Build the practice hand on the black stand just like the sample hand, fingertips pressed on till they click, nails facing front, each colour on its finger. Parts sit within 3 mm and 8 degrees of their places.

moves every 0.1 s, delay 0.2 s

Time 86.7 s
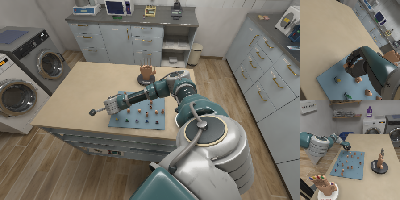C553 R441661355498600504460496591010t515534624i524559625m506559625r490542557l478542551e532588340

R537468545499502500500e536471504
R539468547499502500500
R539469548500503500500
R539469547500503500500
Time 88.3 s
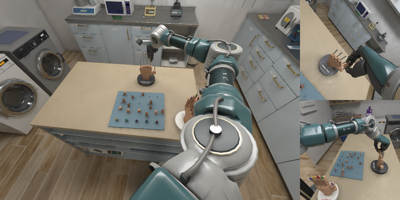C553 R499618430499600503472497596010t515533624i524559625m506558625r490543556l478542551e560562339

R508519508t502512496
R503513502
R500506498
R500501497
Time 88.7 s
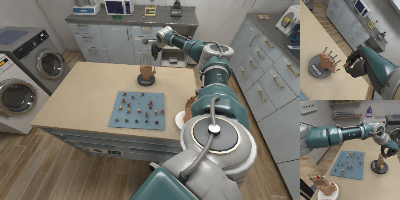C553 R505624438499600504472496596010t516534624i524559625m506558625r490543556l478542551e555565340

hold
hold
hold
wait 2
R499498497
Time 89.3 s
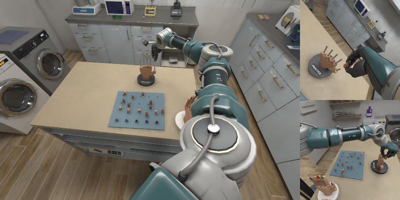C553 R505625438499600504472496596010t516534624i524559625m506558625r490543556l478542551e555565341

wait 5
Rt501512497
hold
hold
R500503494
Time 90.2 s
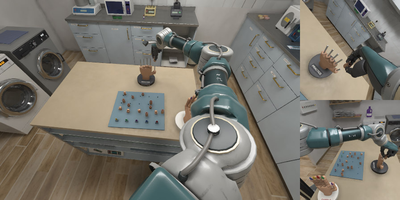C553 R505625438499600504472496596010t515534624i524559625m506558625r490543556l478542551e555565341

R500509491
R501517492
R501522495
R500520497
